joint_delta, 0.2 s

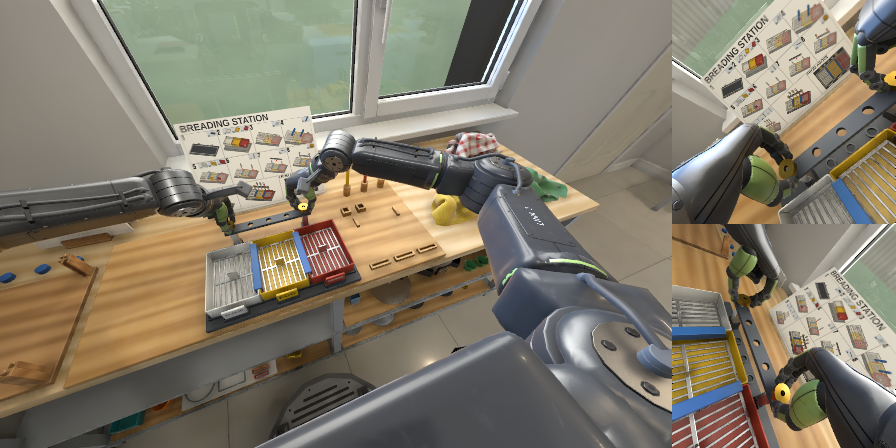R joints 78 39 -80 95 70 -57 19, 555 -100 929, 0 0 -100, 78 63 1, 21, tips 14 28 124, 24 63 125, 7 66 125, -10 41 57, -21 40 52. L joints 104 30 -115 99 61 -57 77, 559 101 929, 0 2 -100, -100 9 0, 22, tips 16 -28 124, 24 -64 126, 6 -65 125, -10 -42 56, -22 -42 51. Torso joints 403. Base. Camera 97 -28 1370, 62 -23 -75, -35 -94 0

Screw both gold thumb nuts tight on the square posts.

R504484489547358419781485t502514496i499494498m500492497r499500500l500500500 L516535472481596651247485t501485496i499507498m500506498r500499499l500500501 B500500500
